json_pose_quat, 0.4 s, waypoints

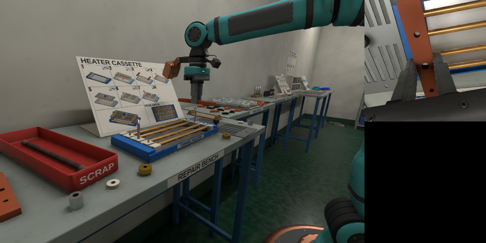R 480 345 123, -1 0 -100, -51 86 0, 23. Camera -136 673 217, 89 -39 -25, -40 -92 3
{"arm": {"position": [0.480, 0.345, 0.123], "rotation": [0.005, 0.264, -0.965, -0.001], "gripper": 0.023}}

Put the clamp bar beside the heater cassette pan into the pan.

{"arm": {"position": [0.490, 0.342, 0.103], "rotation": [0.003, 0.238, -0.971, 0.000], "gripper": 0.000}}
